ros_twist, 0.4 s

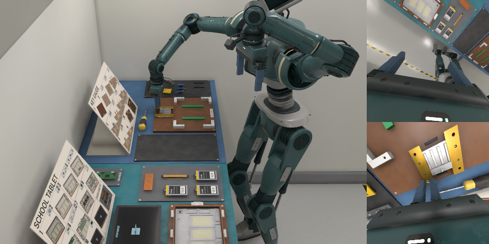R 437 -387 38, 0 -1 -100, 51 86 -1, 12. L 360 379 521, 0 0 -100, 0 -100 0, 110. Base. Camera 960 1428 1109, -29 -80 -53, -94 34 0

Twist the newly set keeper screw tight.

right_twist: {linear: {x: 0.000, y: 0.000, z: -0.007}, angular: {x: 0.02, y: 0.01, z: 1.78}}
right_gripper: {position: 0.012}
left_twist: {linear: {x: 0.000, y: 0.000, z: 0.000}, angular: {x: 0.00, y: 0.00, z: 0.00}}
left_gripper: {position: 0.110}
cmd_vel: {linear: {x: 0.000, y: 0.000}, angular: {z: 0.000}}
